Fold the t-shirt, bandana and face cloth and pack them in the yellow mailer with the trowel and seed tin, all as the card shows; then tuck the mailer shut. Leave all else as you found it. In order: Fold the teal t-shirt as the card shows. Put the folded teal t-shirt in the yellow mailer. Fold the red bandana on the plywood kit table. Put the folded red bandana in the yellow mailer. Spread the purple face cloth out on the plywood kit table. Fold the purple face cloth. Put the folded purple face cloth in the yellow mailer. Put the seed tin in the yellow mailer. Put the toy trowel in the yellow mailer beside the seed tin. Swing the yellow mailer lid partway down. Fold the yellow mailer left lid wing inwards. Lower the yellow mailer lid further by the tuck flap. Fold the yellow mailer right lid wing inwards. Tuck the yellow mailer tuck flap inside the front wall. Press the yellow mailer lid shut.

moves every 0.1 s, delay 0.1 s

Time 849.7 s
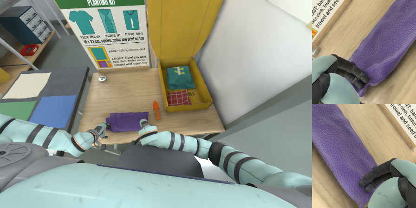C559 R482652302500600499470501595040t513513604i517566605m503565605e562615264 L428652297500600500492500400039t513486604i517435605m503435606e373557277 E507555

R501496497 L501496496
R501495498 L501495498
R500492499 L501492499
R500490499e498499503 L501490499e499492501
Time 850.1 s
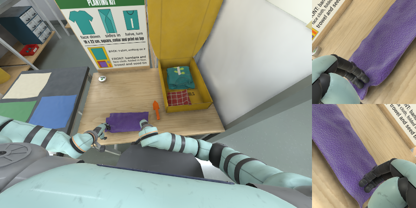C559 R482650301500600499470501595041t513513604i517566605m503566605e563616263 L429651296500600500492500400040t512487604i517434605m503434605e373556277 E507555

R500489499 L501489499
R500489500 L502488499
R500489500 L502489499
R500491500 L501491499
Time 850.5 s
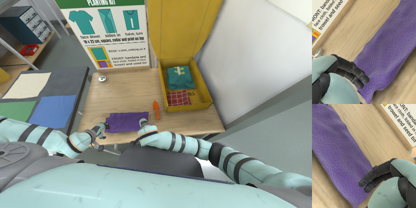C559 R482646301500600499470501595041t513513604i517566605m503566605e562615263 L429646295500600500492500400040t512487604i517434605m503434605e372553276 E507555

R500495499
hold
hold
R500498502500497500500 L502498500500503500500
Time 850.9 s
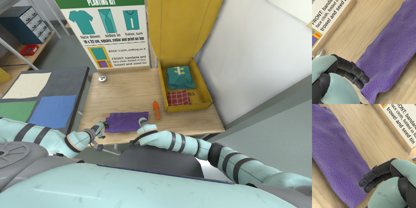C559 R482644301500600499470501595041t513513604i517566605m503566605e561615263 L429644295500600500492500400040t512487604i517434605m503434605e372551276 E507555

R499497506500495500500 L503497500500506500500
R499497508500494500500 L504497501500507500500
R499498508500493500500 L505498502500509500500
R498498509500492500500 L505498501500511500500
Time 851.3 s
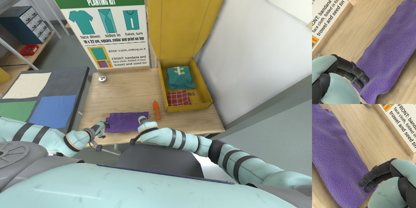C559 R481644304500600499464501593041t513513604i517566605m503566605e562614267 L430644296500600500485500401040t512487604i517434605m503434605e372550276 E507555

R497497510500490500500 L506497501500512500500
R496497511501489501500e506487521 L507497502500513500500
R495497512501489501500 L507498502501514500500
R495498513500488500500 L508498502501515500500
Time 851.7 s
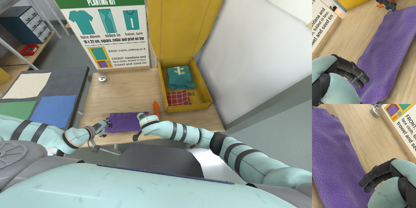C559 R480643308501600500451500587041t513513604i517566605m503566605e564609274 L432643297500600500467500406040t512487604i517434605m503434605e372547276 E507555

R494498513500487500500 L509498502500516500500e503494507
R492497511500486501500 L510498502500517499500
R492498511500486501500 L510498502500517500500
R492498510500486500500 L510498502500517500500
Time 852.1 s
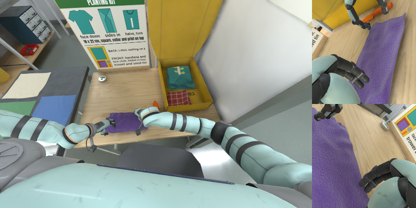C559 R476643314501600500434501575041t513513604i517566605m503566605e565603282 L436643298500600500444501417040t512487604i517434605m503434605e373545278 E507555

R492498509501485500500 L511498503500517500500
R491498507501485501500 L512499503500516500500
R490499506500486501500 L513500502500514500500
R489501506500487500500 L513501502500513500500
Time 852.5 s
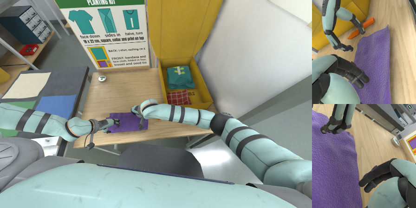C559 R472643318500600501419500558041t513513604i517566605m503566605e564597289 L440643300500600500425500434040t512487604i517434605m503434605e375544282 E507555

R488502505500487500500 L513502502500513500500
R487502504500487500500 L512502501500513500500
R487502503500488500500 L513502501500513500500e512501518
R487503502500489500500 L513503502500512500500e513501519
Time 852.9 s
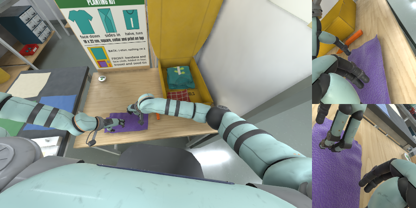C559 R466644321501600500409501541041t513513604i517566605m503566605e558592293 L446645301500600500413500451040t512487604i517434605m503434605e378545288 E507555

R487504502500489501500 L512503502500511500500e512501517
R488504501500490501500 L511503501500510500500
R488503500500491500500 L510503501500509500500
R489502499500492500500e483492502 L510502500500508500500
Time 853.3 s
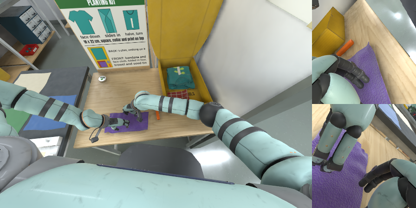C559 R460647322500600500403500525041t513513604i517566605m503566605e551589294 L451647302500600500406500467040t512487604i517434605m503434605e384546295 E507555

R491502499500493500500e486491503 L509502500500507500500
R493502499501494500500e487493502 L507501500500506500500
R494501498500495500500e489495501 L506500500500505500500
R497499499e493497500
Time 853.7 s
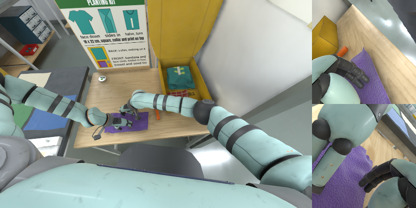C559 R456649322501600500401501513041t513513604i517566605m503566605e545586295 L455648302500600500403500478040t512487604i517434605m503434605e388547300 E507555

Re497499499 L502499499
hold
hold
R501500498 L500501498
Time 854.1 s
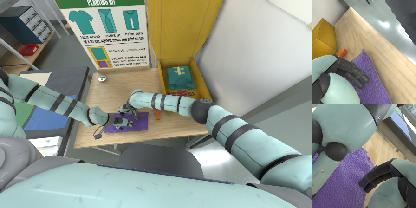C559 R455649323501600500401501511041t513513604i517566605m503566605e543585295 L455649303500600500402500480040t512487604i517434605m503434605e389547301 E507555

R501502497e499498501 L501503498
R501504496e499496502 L501504498
R501504497e498497501 L501504498
R501504498e497498500 L501504498
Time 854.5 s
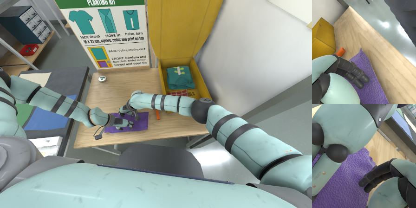C559 R455650322501600500401501511041t513513604i517566605m503566605e543584296 L455650302500600500402500480040t512487604i517434605m503434605e388548301 E507555

R501503499e497498500 L501503499
R501501499e498499500
L501499499
hold
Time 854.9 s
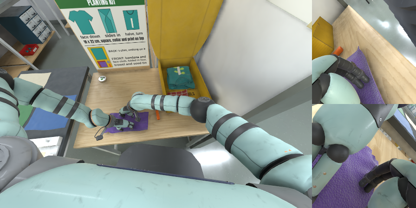C559 R455652322501600500401501511041t513513604i517566605m503566605e542583296 L456652302500600500402500480040t512487604i517434605m503434605e389550301 E507555

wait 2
R501499499 L500499499
L500500499
R501500499 L501500499
L501500499
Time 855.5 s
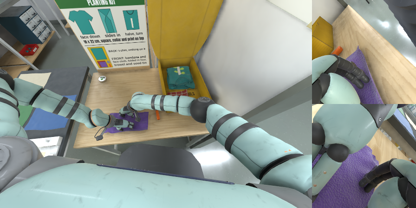C559 R455653322501600500401501511041t513513604i517566605m503566605e542583296 L455653302500600500402500480040t512487604i517434605m503434605e388551301 E507555

L501501499
hold
R501500499
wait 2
Rt500506500i500495500m500495500 Lt500494500i500505500m500505500
hold
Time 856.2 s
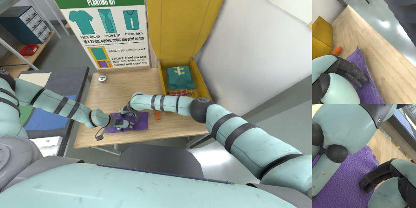C559 R455653322500600500401500511041t513513604i517566605m503566605e542584296 L455653302500600500402500480040t512487604i517435605m503435605e389551301 E507555

Ri500495500 Li500505500m500505500
Rt500505500i500495500m500496500 L500501499t500495500i500505500m500505500
R501501499i500495500m500496500 Li500505500m500505500
Rt499504500i500495500m500496501 Lt500495500i500505500m500505500
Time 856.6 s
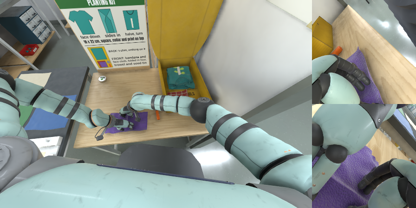C559 R455653322500600500401500511030t513519605i517561605m504561605e542584296 L455653302500600500402500480030t512483605i517440605m503440605e389551301 E507555

R502500499t499504500i500494500m500496501 L501500499t501495500i500506500m500505500
Rt499505500i500494500m500496500 Lt501495500i500506500m500505500
Rt500505500i500494500m500495500 Lt500494500i500506500m500505500
Rt500505500i500494500m500495500 Lt500494500i500506500m500505500
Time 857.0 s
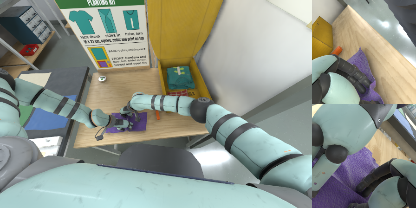C559 R455653322500600500401500511020t513523605i517555606m504555605e542584296 L455653302500600500402500480021t512479605i517446606m503445605e389551301 E507555

Rt500505500i500493500 L500501499t500494500i500506500m500506500
Rt499505499i500493499m500495500 Lt500493500i500507500m500506500
R501501499t499506499i500492499m500495500 Lt500492499i500507499m500506499
Rt499505500i500493499m500495500 Lt500492499i500508499m500506499
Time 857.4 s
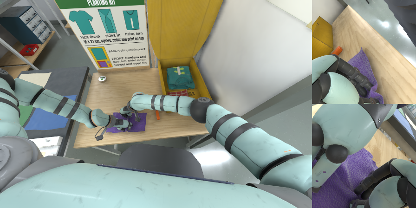C559 R455653322500600500401500511010t513528605i517550606m504551605e542584296 L455653302500600500402500480013t512476605i517451606m503450606e388551301 E507555

Ri500494499m500495500 L501500499t500492499i500507498m500506499
Rt500501499i500498499m500495500 Lt500497499m500505500
Rt500501499m500494500 L501501500m501505500
Rt500507498i500496499m500499499 Li500501500m501506500
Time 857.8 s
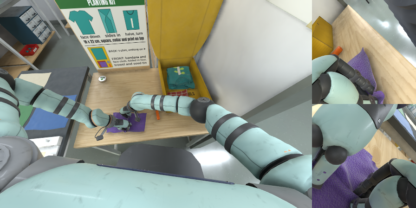C559 R454653322500600500401500511005t513528605i518545606m504546606e542583296 L455653302500600500402500480003t512473606i518457606m503457605e389551301 E507555

R502501499t500512497i500493498m500499498 Lt501490498i500503499m500501499
Rt501515496i499491497m500498498 Lt502486497i499505498m500501498
Lt502484496i499507497m500501498
hold
